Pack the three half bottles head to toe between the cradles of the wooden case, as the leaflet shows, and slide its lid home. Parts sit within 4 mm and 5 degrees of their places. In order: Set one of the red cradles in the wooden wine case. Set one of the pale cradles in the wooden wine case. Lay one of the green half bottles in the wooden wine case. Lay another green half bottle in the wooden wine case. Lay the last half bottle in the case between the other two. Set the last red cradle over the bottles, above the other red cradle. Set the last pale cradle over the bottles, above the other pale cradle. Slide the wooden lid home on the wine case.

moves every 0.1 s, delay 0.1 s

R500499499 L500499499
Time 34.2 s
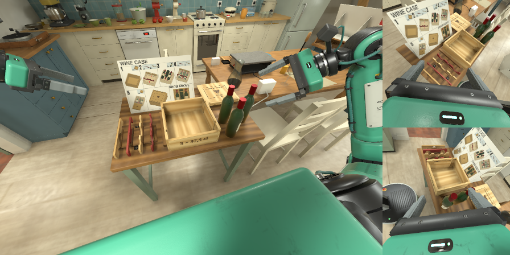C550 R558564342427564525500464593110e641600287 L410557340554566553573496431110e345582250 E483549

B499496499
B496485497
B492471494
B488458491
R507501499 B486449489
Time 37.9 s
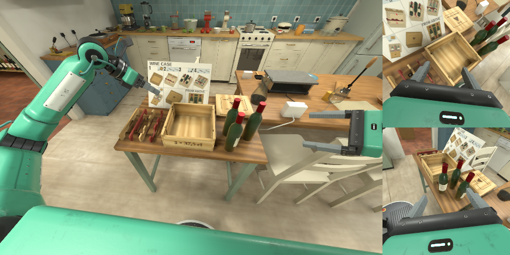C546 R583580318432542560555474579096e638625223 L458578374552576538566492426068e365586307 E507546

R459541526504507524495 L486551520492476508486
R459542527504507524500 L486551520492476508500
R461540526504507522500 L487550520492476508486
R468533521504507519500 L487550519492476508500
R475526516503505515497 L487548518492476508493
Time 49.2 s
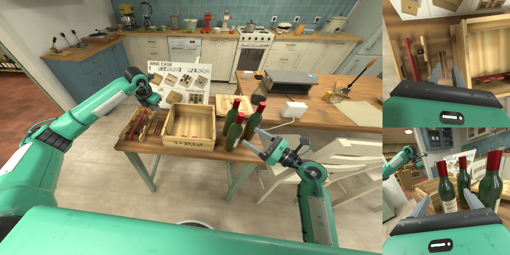C546 R559606335432500573573500568088e596655216 L448614389511596527594499466029e376591315 E507546

L471509515500484501500
L481506509500490501500
L490503505500494501500
L496501502
hold
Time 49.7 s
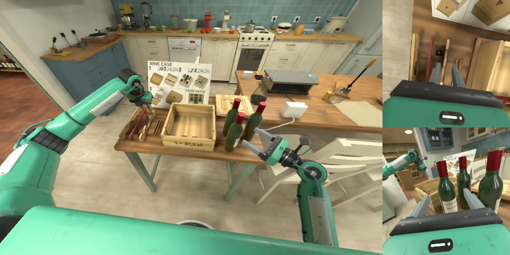C546 R559606335432500573573500568088e596655216 L436618395503596527599500488029e375591314 E507546

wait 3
L500499499
hold
hold
L500516499500500500497
L500532499500501500495
L500535499
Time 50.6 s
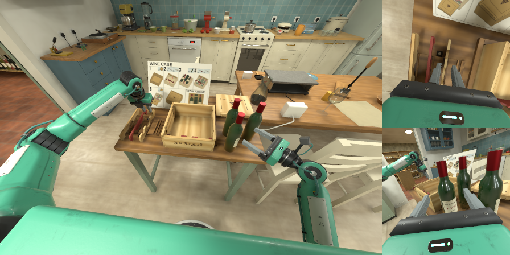C546 R559606335432500573573500568088e596655216 L436625396503596527599500487024e374594312 E507546

L499527499
L500521499
L500516499
L501508499
L501503499501500500497
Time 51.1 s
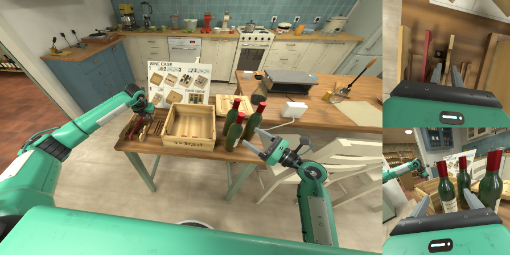C546 R559606335432500573573500568088e596655216 L436636396503596527599500487024e374598310 E507546

hold
L500499499500500500479
L500498499
hold
hold
hold
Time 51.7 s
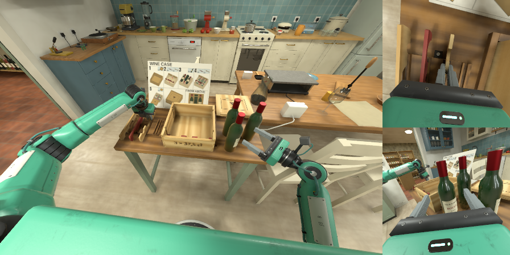C546 R559606335432500573573500568088e596655216 L436636396503596527599500487007e374598310 E507546

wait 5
L501482499
L501464499
L501450499
L504448499500502500500
L512454500500507500500
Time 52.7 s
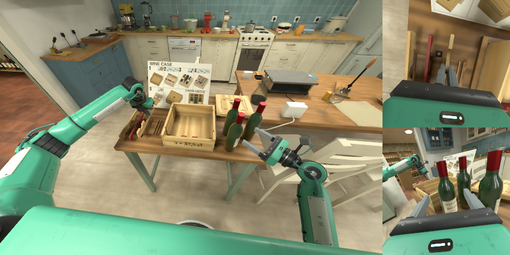C546 R559606335432500573573500568088e596655216 L436621396504596528599500487007e374591314 E507546

L523466501500513500500
L536479501500521500500
L547488501500527500500
L551495501500529500500
L551498501500529500500
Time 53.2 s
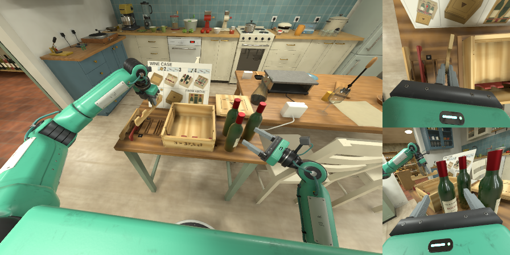C546 R559606335432500573573500568088e596655216 L451608396511596525591500459007e382588321 E507546

L549499500500529500500
L548499499500528500500
L549500499500529500500
L549500500500529500500
L548499500500528500500
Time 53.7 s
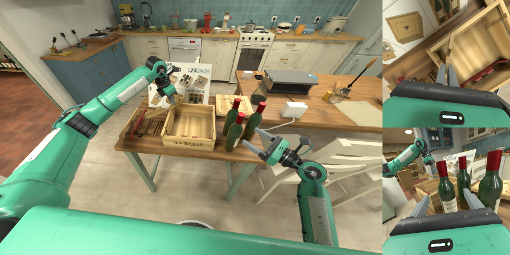C546 R559606335432500573573500568088e596655216 L480608396523596514552500415007e402586331 E507546

L548499499500528500500
L547499499500529500500
L546500500501528500500e545495511
L538499500501523499500
L529499499500517500500
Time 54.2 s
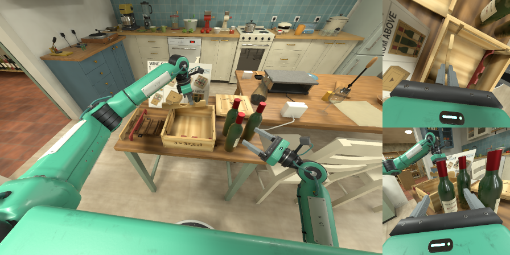C546 R558606335432500573573500568088e596655215 L505609396527596501502500400007e424583337 E507546

L517499499500511500500
L509499499500507500500
L502499499
hold
L499499499
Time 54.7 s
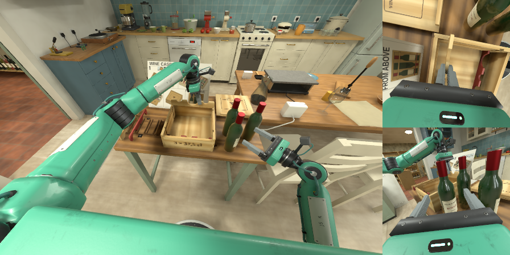C546 R558606335432500573573500568088e596655215 L512609396527596496487500401007e429581338 E507546

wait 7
L498499498
hold
L499499499
hold
L499500499
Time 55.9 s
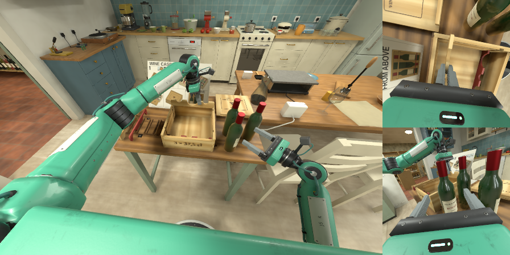C546 R558606335432500573573500568088e596655215 L512609396527596496488500401007e429581338 E507546

L498503497
L497508496
L498511497
L499513498
L499514498
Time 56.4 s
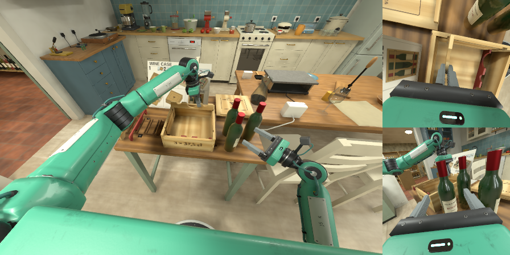C546 R558606335432500573573500568088e596655215 L511613395527596496488500401007e428584338 E507546

L499516498
L500521498
L499526499500500499500
L498529499
L499528498
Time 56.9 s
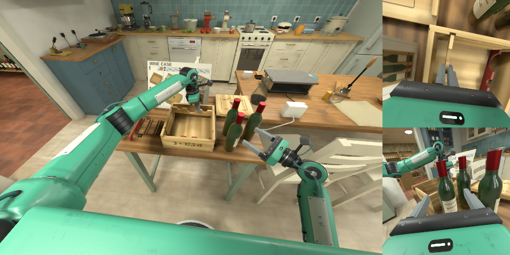C546 R558606335432500573573500568088e596655215 L511625395528596497487500401007e427590336 E507546

L499526498
L499522499
L499516499
L499511499
L499505499
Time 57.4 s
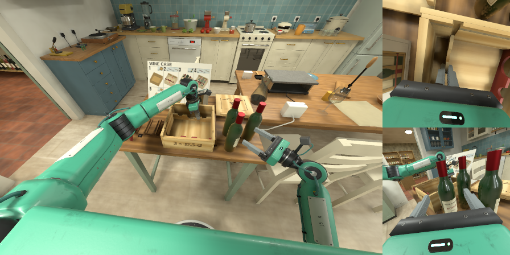C546 R558606335432500573573500568088e596655216 L511636395528596497487500401007e427594335 E507546

hold
hold
hold
R488516510500500500497e486506506 L499500499500500502516
R477532521500500500494 L499499499
R474532522 L499499499500500501500
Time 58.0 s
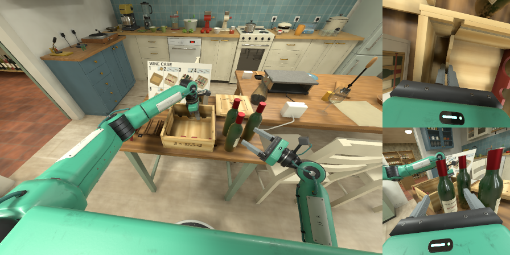C546 R557608337432500573573500568085e593656216 L511636396528596497487500401007e427595335 E507546

R479523518500500500496 L500493499
R483513515 L500471498
R487506512 L499448499500500500506e501480506
R492502506 L493440498500500497500
R497500501500500500460 L486446495499500494515
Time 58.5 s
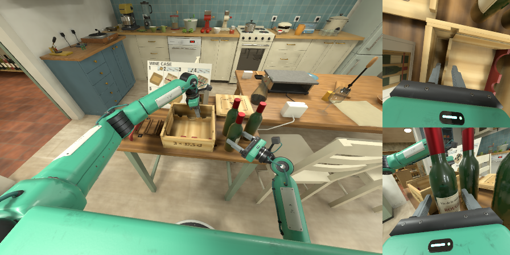C546 R546619347432500573573500568078e585659222 L511625395528596497487500401029e427590336 E507546

R499499499500500500460 L471458492498500487500
R499499499500500500460 L458469488498499481515
R499499499500500499490 L447475486497499477500
R499499499500500500490 L446476485497499475515
R500499499500500500490 L445476485497499475500
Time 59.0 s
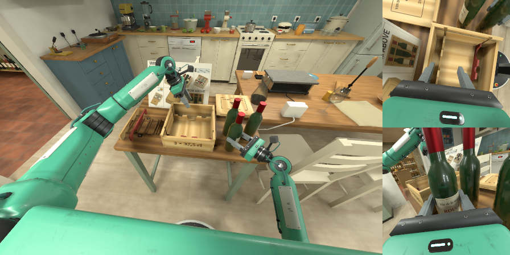C546 R546619348432500573573500568059e585659222 L492602390555583494489501401070e399593328 E507546

L445476485497499475514e454525465
L445476486497499476500
L444476486497499477512
L444475486498499478500
L447477487498500481500
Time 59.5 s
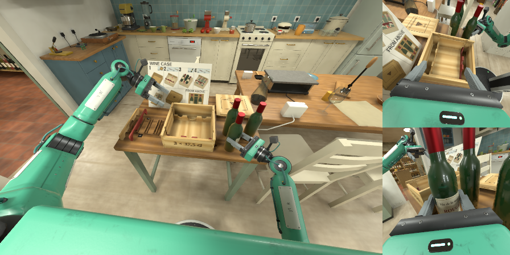C546 R546619348432500573573500568059e585659222 L462590383585552493491501400100e376602310 E507546

L467486491498500489500
R500499499 L489495496499500496500
hold
hold
L500499499
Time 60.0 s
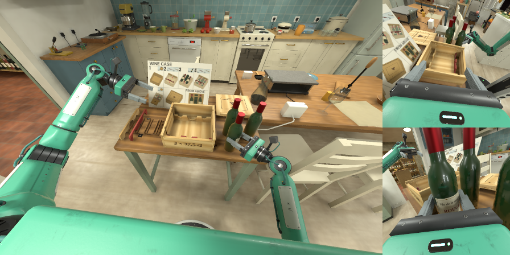C546 R546619348432500573573500568059e585659223 L450585381592539492492500400100e372603305 E507546

L500499499
hold
hold
L501499499
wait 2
R500484499499500500500
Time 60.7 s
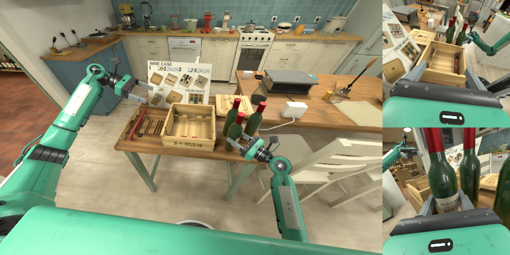C546 R546619348432500573573500568059e585659223 L450585381592539492491500400100e372603305 E507546

R500467499498500500500e505498519
R500449500497501500500e507497532
R499442500496501501500e509494541
R494448499492501501500e508493546
R486463499488502501500
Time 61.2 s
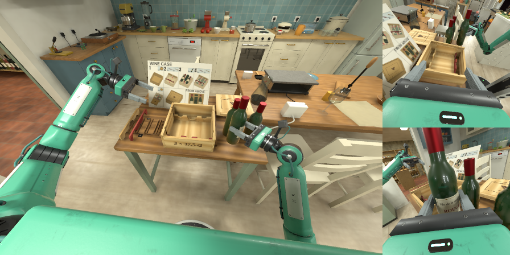C546 R545597348432508573574506567059e590657239 L450585381592539492492500400100e372603305 E507546

R475477499482503501500
R466486498477503501500
R459496498473503500500
R455503499470504500500e470485554
R455507503470504501500e463483550
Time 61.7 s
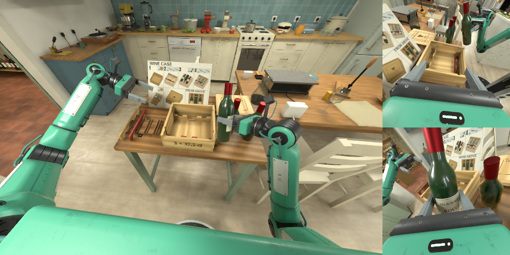C547 R529592348436536568577531556059e585652261 L450585381592539492492500400100e372603305 E507546

R454508507471503501500e472479548
R455509514473503500500e492472548
R458510520475503500500e504465547
R459512526474503501500e496464544
R457513530473503501500e486463542
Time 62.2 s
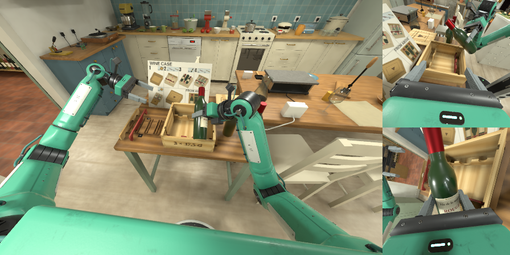C547 R504599355440567545580553528059e575639287 L450585381592539492492500400100e372603305 E507546

R454513533473504501500e472463538
R455512533474504501500
R462509527478503501500
R471506520483502501500e473474520
R484502512490501501500e489480514
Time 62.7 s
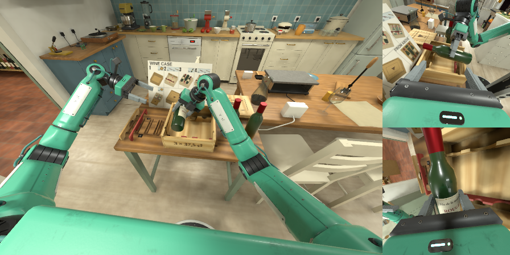C547 R481607373443581511581558494059e559618307 L450585380592539492492500400100e373603305 E507546

R492499507495501501500e498486509
R498498503498501502500e501492505
hold
R501497499500500501500 L501499499
hold
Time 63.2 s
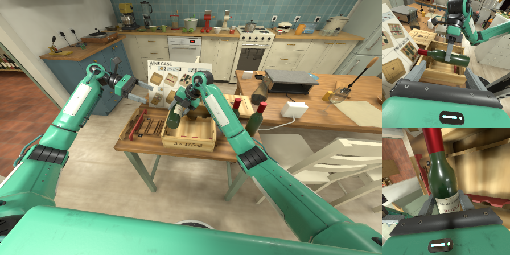C547 R478608375442581508580559490059e558615309 L450585380592539492491500400100e372603305 E507546

hold
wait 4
R503496499
hold
hold
hold
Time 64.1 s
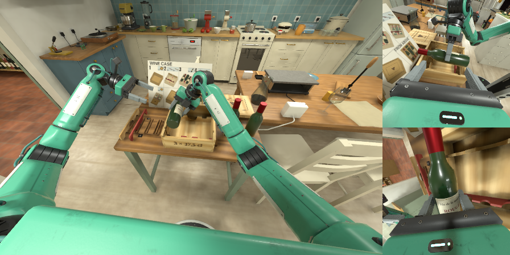C547 R478608375442581508580559491059e558615309 L450585381592539492491500400100e373603305 E507546

hold
Re509492505
R501496498e520485509
Re525481511
R502496499e524480510
Re516485507
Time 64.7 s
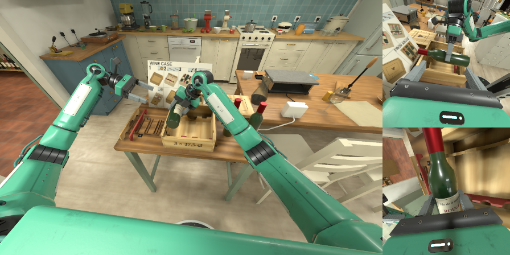C547 R478608375442581508581559491059e568608312 L450585381592539492492500400100e373603305 E507546

hold
hold
hold
hold
R502505494499499501500
R502513490
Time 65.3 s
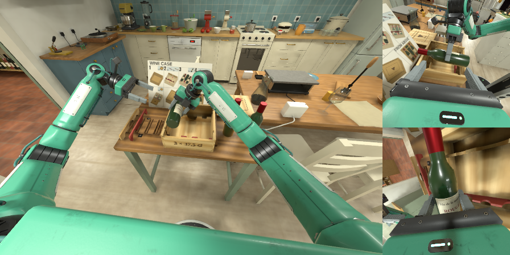C547 R478608375442581507580559491059e570607312 L450585381592539492492500400100e373603305 E507546

R502519492500499500500
R501521496
R501526498
R501528498
R501528498
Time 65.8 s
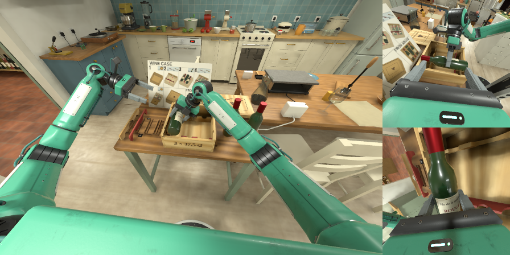C547 R478621373442581506581559491059e572614308 L450585381592539492491500400100e373603305 E507546

R500525498
R500519499
R499513499
R500509498
R501507498
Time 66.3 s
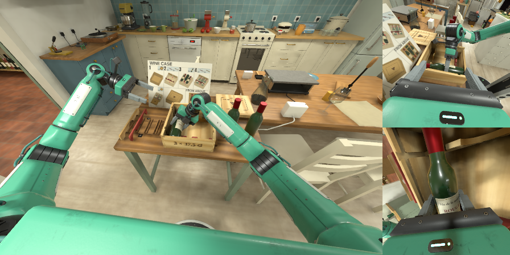C547 R477633373442581506581559491059e572619305 L450585381592539492491500400100e373603305 E507546

R502503499
hold
hold
hold
hold
R502501499500500500510
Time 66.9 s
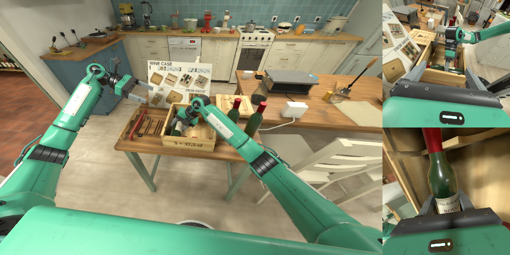C547 R477635373441581506580559491059e572619305 L450585381592539492491500400100e373603305 E507546

R502501499500500500508
hold
R500499498
R501497498
R507488498
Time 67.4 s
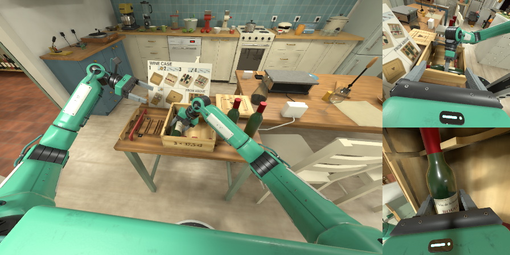C547 R478635373441581506580559491067e572620305 L450585381592539492491500400100e373603305 E507546

R514477498
R521463497e511489505
R525452497e513485507
R523447495502500500500e513481510
R522448493504500500500e515481509
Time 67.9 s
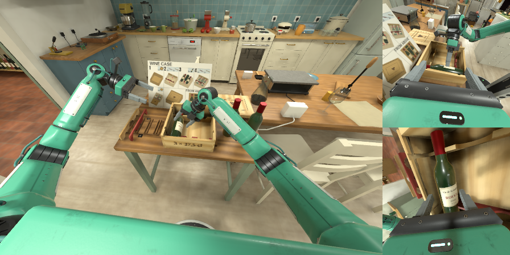C547 R487618372441581507580559491067e579613308 L450585381592539492491500400100e373603305 E507546

R534461487509500499500e528492498
R548474480514499499504
R558484476517499499500
R560487475518499499505
R560488475518499498500
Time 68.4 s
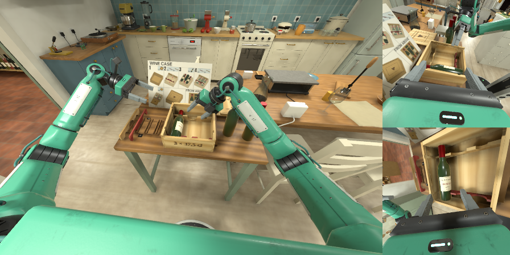C547 R509602363443578525581558505072e602614299 L450585381592539492491500400100e372603305 E507546

R558489476518499498500e552508458
R560490477520499498500e552508450
R561492479522499498505
R561494482524499498500
R562496484526499498503
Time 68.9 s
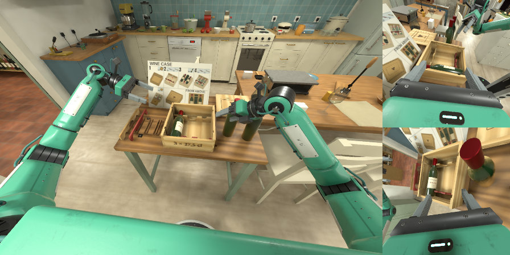C547 R540597351445566551583549526077e630617270 L450585381592539492491500400100e372603305 E507546

R560498487527499498500
R556501491528499498503
R550504497529499498500
R544507501528499498503
R538511506528498498500
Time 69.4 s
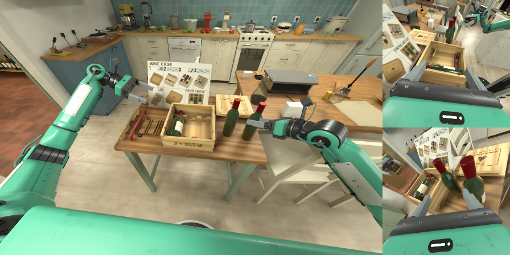C546 R569598347445535576584527548086e645614229 L450585381592539492492500400100e372604306 E507546

R532513509528498498500e505493466
R526513509524500499500e501499480
R521510507518501499500e488519488
R514507504511501499500
R508503502507501499500
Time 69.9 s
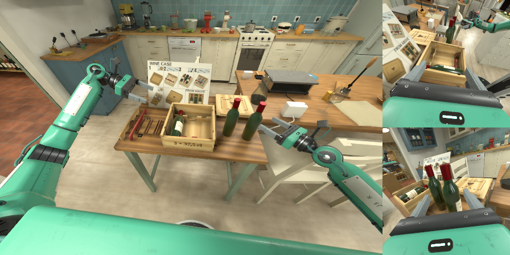C546 R584603351445503584584503555086e642618217 L450585381592539492491500400100e372603306 E507546

R503501500
R501500499501500500500
hold
R499499499
hold
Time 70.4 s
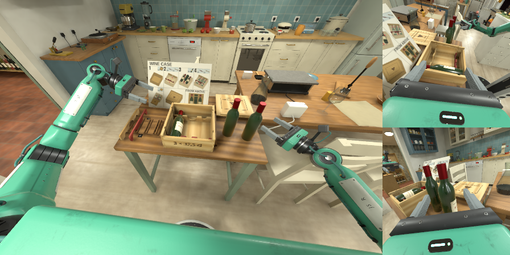C546 R585604351446500584584500554086e640622217 L450585381592539492491500400100e372603306 E507546

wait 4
R499500499
hold
R499499499
hold
hold
